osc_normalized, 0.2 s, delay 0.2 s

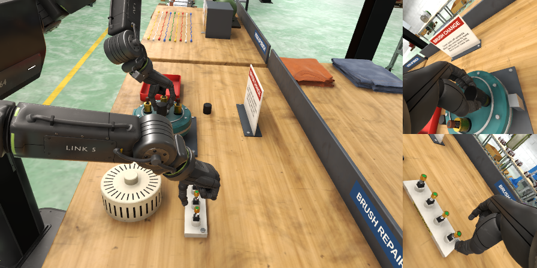R 674 -217 974, 0 0 -100, 81 58 0, 30, tips 13 10 105, 12 69 105, 5 37 62, -9 33 56, -18 33 50. L 507 67 1013, -1 -1 -100, -75 -66 1, 22, tips 12 -21 104, 20 -56 105, 5 -56 105, -8 -35 47, -18 -35 43. Base. Camera 731 -655 1435, -12 82 -56, 98 19 7

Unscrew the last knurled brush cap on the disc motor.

[0.003, -0.002, -0.003, 0.000, 0.000, 0.000, 0.24, 0.000, 0.000, 0.000, 0.000, 0.000, 0.000, 0.000, 0.000, 0.000, 0.000, 0.000, 0.000, 0.000, 0.000, 0.000, -0.002, -0.004, 0.001, -0.005, -0.003, 0.051, 0.76, -0.038, 0.170, 0.057, 0.012, -0.088, 0.025, 0.004, -0.081, 0.031, 0.009, 0.002, 0.000, 0.000, 0.000, 0.000, 0.000, 0.000, 0.000]
